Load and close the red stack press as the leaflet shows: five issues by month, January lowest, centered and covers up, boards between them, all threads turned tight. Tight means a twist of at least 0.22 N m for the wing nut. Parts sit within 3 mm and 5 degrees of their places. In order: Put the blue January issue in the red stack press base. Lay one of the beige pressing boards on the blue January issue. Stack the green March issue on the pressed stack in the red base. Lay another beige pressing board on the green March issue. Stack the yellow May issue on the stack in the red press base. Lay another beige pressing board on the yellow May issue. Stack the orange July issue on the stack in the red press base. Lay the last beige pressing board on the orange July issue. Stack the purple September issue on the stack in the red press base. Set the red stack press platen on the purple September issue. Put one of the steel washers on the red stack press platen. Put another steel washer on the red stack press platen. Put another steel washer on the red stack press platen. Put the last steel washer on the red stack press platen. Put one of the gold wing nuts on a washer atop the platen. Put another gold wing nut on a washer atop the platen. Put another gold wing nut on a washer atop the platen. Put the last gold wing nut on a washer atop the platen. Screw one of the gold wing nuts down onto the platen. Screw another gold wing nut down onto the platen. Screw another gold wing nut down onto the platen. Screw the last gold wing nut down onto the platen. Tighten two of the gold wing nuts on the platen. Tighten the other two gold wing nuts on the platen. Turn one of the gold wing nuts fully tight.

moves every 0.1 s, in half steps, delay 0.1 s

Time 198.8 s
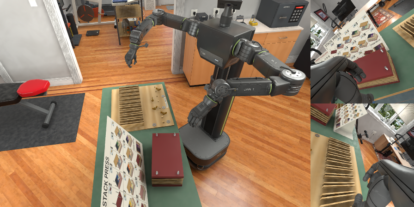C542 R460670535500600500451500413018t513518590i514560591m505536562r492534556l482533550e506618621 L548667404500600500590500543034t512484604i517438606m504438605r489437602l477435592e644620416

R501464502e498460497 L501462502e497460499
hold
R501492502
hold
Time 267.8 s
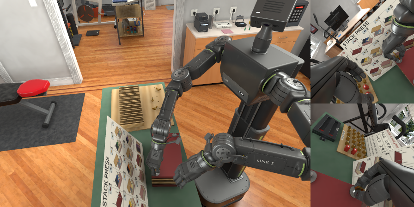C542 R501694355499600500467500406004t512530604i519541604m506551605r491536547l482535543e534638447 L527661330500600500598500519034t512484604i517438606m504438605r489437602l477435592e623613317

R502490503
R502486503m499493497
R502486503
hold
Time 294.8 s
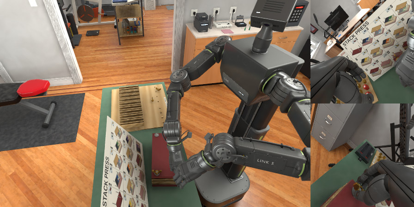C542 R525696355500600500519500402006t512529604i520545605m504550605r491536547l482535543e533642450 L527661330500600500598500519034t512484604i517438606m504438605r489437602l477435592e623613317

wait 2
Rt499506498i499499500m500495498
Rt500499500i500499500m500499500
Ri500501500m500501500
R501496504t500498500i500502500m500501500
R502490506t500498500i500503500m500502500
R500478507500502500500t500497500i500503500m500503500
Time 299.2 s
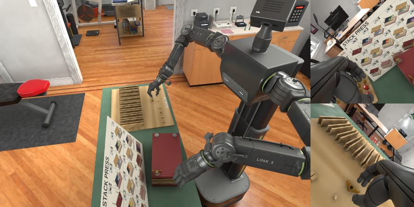C542 R496714508501600500403501477023t512521604i520557605m505557605r491534555l482533550e557625560 L527661331500600500598500519034t512484604i517438606m504438605r489437602l477435592e623613317

hold
hold
R502498499
hold
hold
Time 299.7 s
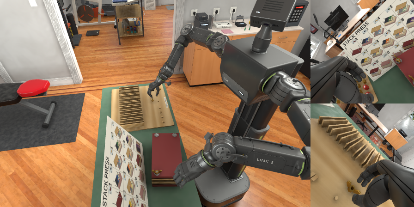C542 R496714507501600500403501477023t512521604i520557605m505557605r491534555l482533550e557625560 L527661331500600500598500519034t512484604i517438606m504438605r489437602l477435592e623613317

R499504498t500501500i500499500m500499500
R493514497t501504500m500498500
R490526495499502503500t500502500i500498500
R488534493t500502500e477520484
R491536494t500506498i500496499m500497499r500500499l500500499
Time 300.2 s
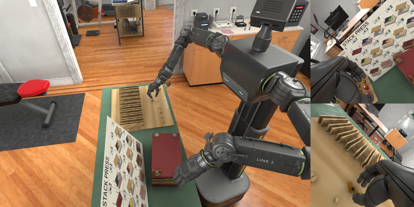C542 R495716507500600500403500477020t513524604i520556605m505556605r491534555l482533550e555627559 L527661331500600500598500519034t512484604i517438606m504438605r489437602l477435592e623613317

R496534498t500503500i500496500m500496500r500499500l500500501
R502524499t500503500i500496500m500496500r500500501
R503516501t500501501m500496500r500500501l500500501
Rt500497500i500496500m500496500
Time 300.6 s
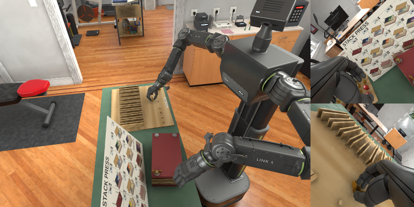C542 R493722506500600500403500478013t513527604i520552605m505552605r491533555l482533550e552630557 L527661331500600500598500519034t512484604i517438606m504438605r489437602l477435592e623613317

Rt500497500i500496500m500501500
Ri500496500m500501500
Rt500502500i500500499m500499500
R503500501t501507499i500499499m500496499r500500498l501500499
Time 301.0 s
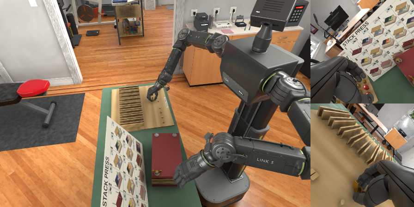C542 R493723506499600500403499478013t512524604i520549605m505551605r491534556l482533550e552630556 L527661331500600500598500519034t512484604i517438606m504438605r489437602l477435592e623613317

Rt501506499l501500498
Rr500500497
Rt500504499i499498500l500500498
R500494500t500505499i499497500m500497499r500500498l500500498
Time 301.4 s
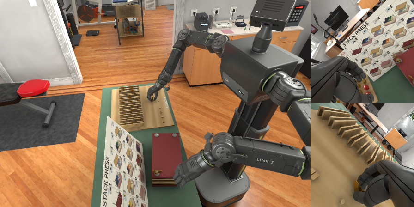C542 R493723506499600500403499478011t513526604i520549605m506550605r492534554l482533549e552630556 L527661331500600500598500519034t512484604i517438606m504438605r489437602l477435592e623613317

R502488499t500506498i499497499m499496498r500500498
R502474499t500507498i500496498r500500498l501500498
R503464501t500508498m500495498r500500498
R503460501i500497499r500500498l500501498
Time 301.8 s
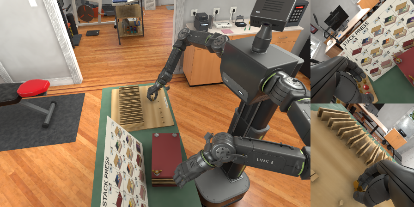C542 R493721506499600500402499478009t513527604i519548605m505549605r492534552l482533547e552629557 L527661331500600500598500519034t512484604i517438606m504438605r489437602l477435592e623613317

R503464501r500500498
R503476501
Rr500501498l500501498
hold
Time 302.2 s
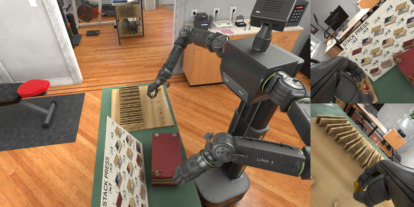C542 R493715506499600500403499478009t513527604i520547605m506550605r492533549l482534545e554627559 L527661331500600500598500519034t512484604i517438606m504438605r489437602l477435592e623613317

hold
R501482487500498500500
R505466471500496500500r500501499
R507440441500492500500
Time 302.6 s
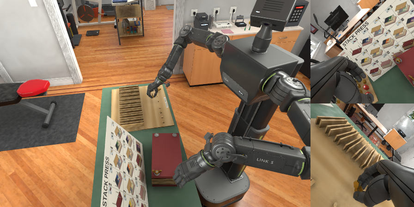C542 R493715505500600500403500477009t513527604i520547605m506550605r492534548l482535543e555626559 L527661331500600500598500519034t512484604i517438606m504438605r489437602l477435592e623613317

R510422412500488500500
R512410387500484500500m499495498r500501500
R514408371500482500500t501509497i499497499m499494498
R514412364499480498500t501510497i499496499e438512452
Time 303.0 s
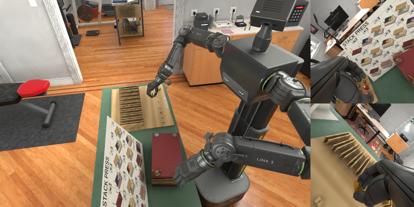C542 R494703492499600500404499472009t513527604i520547605m506550605r492535547l482535543e552626557 L527661331500600500598500519034t512484604i517438606m504438605r489437602l477435592e623613317

R514416360499478498500t501511497e427512440
R515430354500478500500m500493497e416514423
R516446349500478500500i499495498
R517468343500478500500
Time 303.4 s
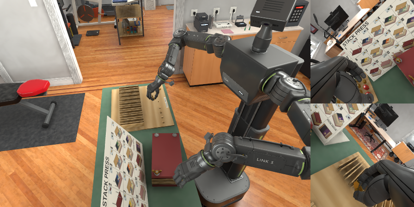C542 R496688468500600500408500460008t513528604i520547605m505550605r492536547l482535543e541628548 L527661331500600500598500519034t512484604i517438606m504438605r489437602l477435592e623613317

R517484339499476498500
R517494336500476500500
R518498338500476500500e439526358
R516504346498478501500e453520361
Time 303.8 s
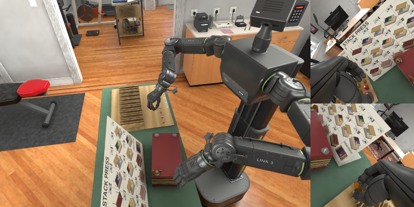C542 R498685440501600501415501448008t513528604i520546604m506549605r492536547l482535543e526633528 L527661331500600500598500519034t512484604i517438606m504438605r489437602l477435592e623613317

R515510361498480501500e467518373
R512524390498484501500e482520399
R510534420498488501500e492520422
R508534450
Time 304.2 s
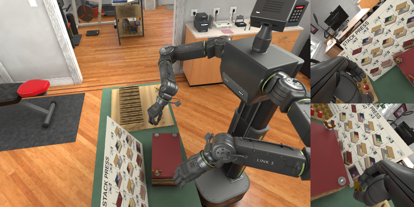C542 R500686415501600501422501438008t513527604i520546604m506549605r492536547l482535543e519636506 L527661330500600500598500519034t512484604i517438606m504438605r489437602l477435592e623613317

R504528473t500511497i499497499
R502518489498498501500
Rt499507498i500499500m499494498
hold
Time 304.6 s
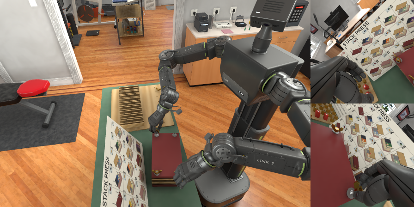C542 R501691408500600501424501436008t513528604i520547605m506549605r492536547l482535543e519639499 L527661330500600500598500519034t512484604i517438606m504438605r489437602l477435592e623613317

hold
Rm500494497
hold
hold
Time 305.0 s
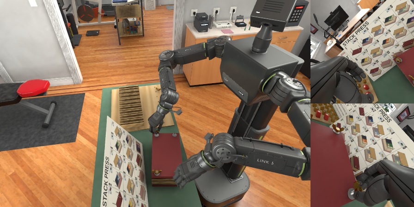C542 R501692408500600501424500435008t513527604i520547605m505549606r492536547l482535543e519639499 L527661330500600500598500519034t512484604i517438606m504438605r489437602l477435592e623613317

hold
R502500506
R500500507
hold
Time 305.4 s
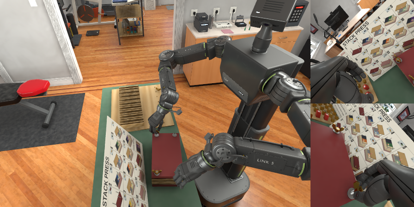C542 R501692408500600501424500435009t512527604i520547605m505549605r492536547l482535543e519639499 L527661330500600500598500519034t512484604i517438606m504438605r489437602l477435592e623613317

hold
R501498502
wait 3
R503502501
R503506501
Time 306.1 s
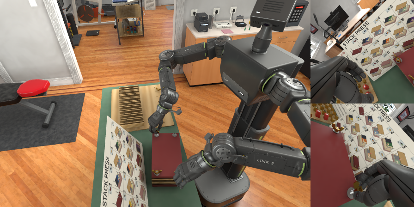C542 R501692408500600501424500435009t512527604i520547605m505549605r492536547l482535543e519639500 L527661330500600500598500519034t512484604i517438606m504438605r489437602l477435592e623613317

R504508499
R503510501
R503510501
R501510502
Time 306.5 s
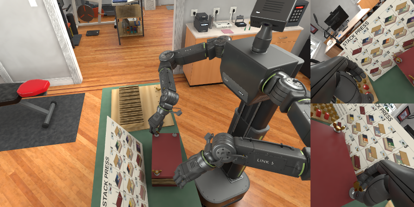C542 R501694408500600501424501435009t512527604i520547605m505549605r492536547l482535543e519640499 L527661330500600500598500519034t512484604i517438606m504438605r489437602l477435592e623613317

R502510503
R502510503
R502508503
R501506502
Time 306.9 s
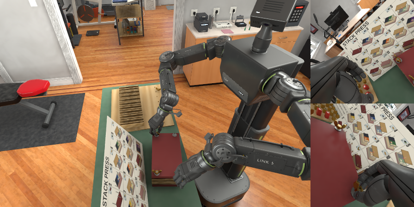C542 R501696408500600501424500435009t512527604i520547605m505549605r492536547l482535543e520641499 L527661330500600500598500519034t512484604i517438606m504438605r489437602l477435592e623613317

hold
hold
R501500504
hold
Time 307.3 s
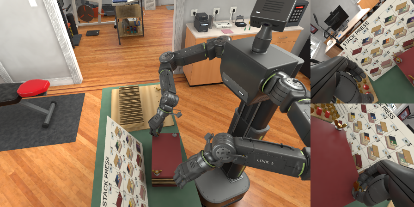C542 R501696408500600501424500435009t512527604i520547605m505549605r492536547l482535543e520642499 L527661330500600500598500519034t512484604i517438606m504438605r489437602l477435592e623613317

hold
Rt500506499m500495498
Rt500502500i500499500m500498500
Rt500499500i500501500m500501500
R502496503i500502500m500501500
R502494503t500498500i500502500m500502500
R502482506t500498500i500503500m500502500
R502470513t500495500i500507500m500507499r500499501l500500501
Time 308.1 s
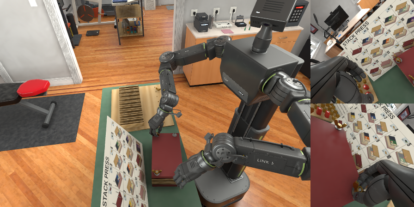C542 R501696408500600501424500435012t512525605i520549605m506551606r492536547l482535543e520642499 L527661330500600500598500519034t512484604i517438606m504438605r489437602l477435592e623613317

R501452535500494500500t500496500i500507500m500506499r500499504l500499503
R502444565500488500500t500498500m500504500r500499503l500499502
R502448606500482500500i500503500m500501500l501498504e511458612
R504462641499478498500r500498503l500500503e530454645
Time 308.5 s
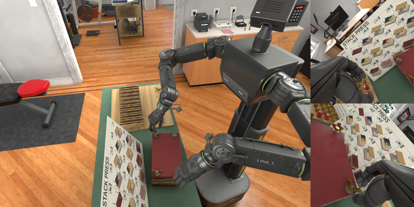C542 R501689413500600501426500433023t512521605i520556605m506557605r492535550l482534545e519638505 L527661330500600501598500519034t512484604i517438606m504438605r489437602l477435592e623613317

R504478667499474498500r500498503
R504490679499472498500l500500501
R505496683502470499500r500500502l500500501
R505500683502470499500r500501502l501499502
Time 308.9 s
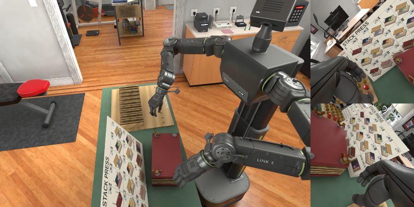C542 R501685439500600500436500423023t512522605i520557605m506557605r492533553l482534548e527631531 L527661331500600500598500519034t512484604i517438606m504438605r489437602l477435592e623613317

R505502683501470497500
R504504681499470498500
R503514680499470498500
R503526677500470500500
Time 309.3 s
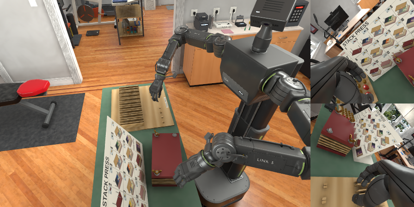C542 R502685470500600500451500413023t512522605i520557605m506557605r492534555l482533550e547623554 L527661331500600500598500519034t512484604i517438606m504438605r489437602l477435592e623613317

R503544673500472500500
R502560671500472500500
R502570668500474500500
R501572666500474500500
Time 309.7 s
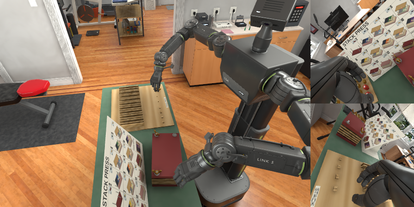C542 R503692499501600500467500406023t512522605i520557605m506557605r492534555l482533550e562618563 L527661331500600500598500519034t512484604i517438606m504438605r489437602l477435592e623613317

R502572656501474502500
R503570644501476502500
R504564617501480502500
R504558590501484502500
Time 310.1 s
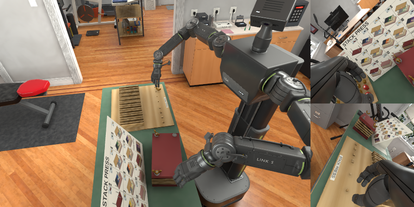C542 R503704527501600499481499402023t512522605i520557605m506557605r492534555l482533550e564618564 L527661331500600500598500519034t512484604i517438606m504438605r489437602l477435592e623613317

R503546563
R502532539503492501500
R503518522
R503506508
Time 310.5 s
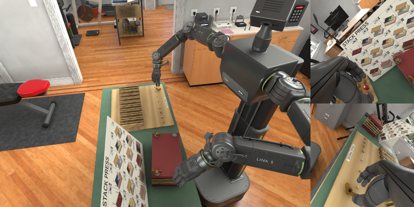C542 R503713540500600499489499401023t512522605i520557605m506557605r492534555l482533550e560622562 L527661331500600500598500519034t512484604i517438606m504438605r489437602l477435592e623613317

hold
hold
hold
hold
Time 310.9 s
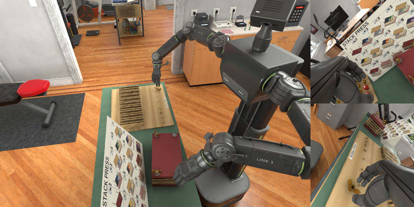C542 R504714541500600500490500401023t512522605i520557605m506557605r492534555l482533550e559622561 L527661331500600500598500519034t512484604i517438606m504438605r489437602l477435592e623613317

hold
R503500498
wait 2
R502498499
hold
R502498499
hold
R502502496t500501500i500499500m500499500
R503508491
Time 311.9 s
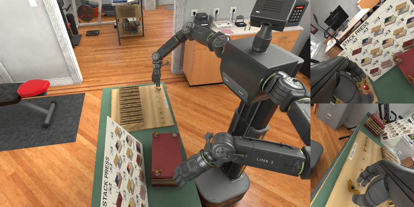C542 R504714540500600500490500401023t512522605i520557605m506557605r492534555l482533550e559622561 L527661331500600500598500519034t512484604i517438606m504438605r489437602l477435592e623613317

R505518485500502500500t500502500i499500500
R505528482t501507498i499498499m500497499r500500499l500500499
R505534485t500501500i500499500m500498500r499500500l499500500
R503536491t500503499l500500499
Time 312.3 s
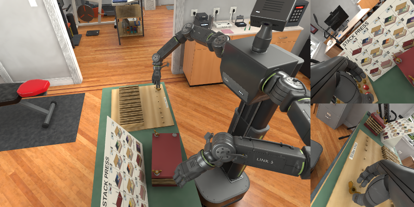C542 R504717538500600500489500401020t512524604i519556605m506556605r492534555l482533550e558623561 L527661331500600500598500519034t512484604i517438606m504438605r489437602l477435592e623613317

R503530493t500505499i500498500m500498499r500500499l500500499
R503520498t500503500i500497500m500496500r500500501l501500500
R502510499t500502501i500496501
Rt500495501m500501501l500500501
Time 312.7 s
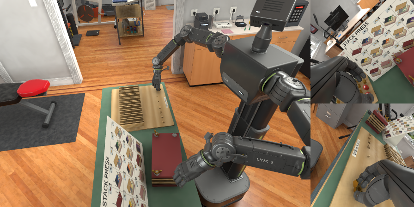C542 R504722537500600500489500401012t513529603i520554605m506553604r492534554l482533549e555626559 L527661331500600500598500519034t512484604i517438606m504438605r489437602l477435592e623613317

R503502501i500496500
Ri500493499
R503500501
Ri500494500m500501500
